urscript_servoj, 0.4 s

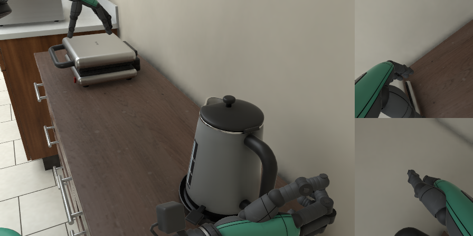R joints 46 45 18 55 115 -37 10, 673 -605 206, 78 60 18, 60 -80 7, 0, tips 64 95 79, 23 80 105, 5 84 111, -13 78 106, -32 68 91. L joints 107 41 -65 104 66 -96 56, 571 123 236, 0 0 -100, -100 0 0, 96, tips 15 12 123, 21 -106 124, 4 -106 125, -13 -107 122, -28 -104 102. Torso joints 155. Camera 379 -839 499, 40 76 -51, 89 -45 2
servoj([0.7960, 0.7795, 0.3221, 0.9602, 2.0103, -0.6371, 0.1708]) # right
rq_move(255) # right
set_thumb([0.064, 0.095, 0.079]) # right
set_index([0.023, 0.080, 0.105]) # right
set_middle([0.005, 0.084, 0.111]) # right
set_ring([-0.013, 0.078, 0.106]) # right
set_little([-0.032, 0.068, 0.091]) # right
servoj([1.8641, 0.7183, -1.1367, 1.8099, 1.1490, -1.6832, 0.9698]) # left
rq_move(0) # left
set_thumb([0.015, 0.012, 0.123]) # left
set_index([0.021, -0.106, 0.124]) # left
set_middle([0.004, -0.106, 0.125]) # left
set_ring([-0.013, -0.107, 0.122]) # left
set_little([-0.028, -0.104, 0.102]) # left
set_torso([0.155])

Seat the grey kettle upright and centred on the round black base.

servoj([0.6584, 0.8527, 0.3806, 1.1111, 2.0036, -0.6159, 0.3152]) # right
set_ring([-0.013, 0.079, 0.106]) # right
servoj([1.8649, 0.7173, -1.1369, 1.8084, 1.1484, -1.6837, 0.9692]) # left
